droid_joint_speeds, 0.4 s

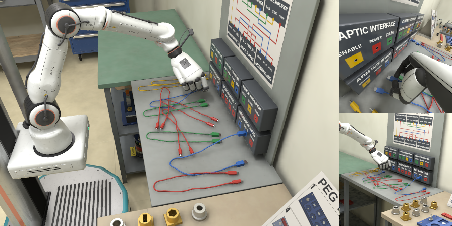R joints -21 20 95 -62 63 109, 723 117 44, 35 17 -92, 30 -95 -6, 1, tips 24 52 154, 26 82 157, 9 65 87, -15 62 78, -32 60 71. Torso joints 320. Base. Camera 428 -953 775, 11 78 -62, 99 -16 -3

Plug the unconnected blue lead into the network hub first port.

[0.05, -0.09, -0.07, -0.16, 0.59, 0.08, 1.00, 0.003, 0.020, -0.012, 0.004, -0.018, -0.013, 0.000, -0.001, 0.004, 0.001, 0.000, 0.003, 0.001, -0.002, 0.002, 0.000, 0.000, 0.000, 0.000]
